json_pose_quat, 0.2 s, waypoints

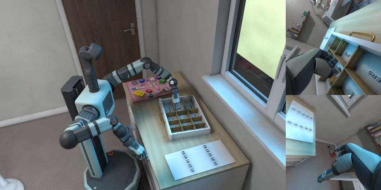R 441 -332 992, 1 0 -100, 97 -25 1, 61, tips 13 -11 103, 12 90 104, 5 37 62, -8 34 55. L 551 288 837, 13 -3 -99, -26 96 -6, 16, tips 12 -25 104, 18 -53 105, 3 -54 105, -11 -54 102. Base. Camera 742 -1071 2025, -25 76 -60, 96 25 -9
{"right": {"position": [0.441, -0.332, 0.992], "rotation": [0.002, 0.790, 0.613, 0.003], "gripper": 0.061, "thumb": [0.013, -0.011, 0.103], "index": [0.012, 0.090, 0.104], "middle": [0.005, 0.037, 0.062], "ring": [-0.008, 0.034, 0.055]}, "left": {"position": [0.551, 0.288, 0.837], "rotation": [0.064, -0.132, 0.989, -0.022], "gripper": 0.016, "thumb": [0.012, -0.025, 0.104], "index": [0.018, -0.053, 0.105], "middle": [0.003, -0.054, 0.105], "ring": [-0.011, -0.054, 0.102]}, "base": [0.000, 0.000, 0.000]}

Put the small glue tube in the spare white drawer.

{"right": {"thumb": [0.013, -0.010, 0.103], "index": [0.013, 0.089, 0.104]}, "left": {"position": [0.551, 0.288, 0.856], "rotation": [0.064, -0.131, 0.989, -0.022], "index": [0.018, -0.054, 0.105], "middle": [0.003, -0.054, 0.106]}}
